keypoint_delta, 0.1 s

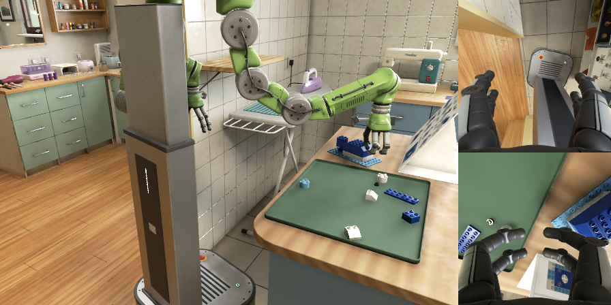R 512 469 1138, 1 100 1, 10 -1 99, 25, tips 18 -20 130, 18 21 131, -18 21 131, -18 -20 131. L -163 471 1478, 0 100 0, 80 0 -59, 126, tips 18 74 147, 18 -74 147, -18 -74 147, -18 74 147. Base. Camera 549, 0 38 93, 100 1 0

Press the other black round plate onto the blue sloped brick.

R482510449500499494497500503t500500500i500500500m500500500r500499500 L500500500 B500500500
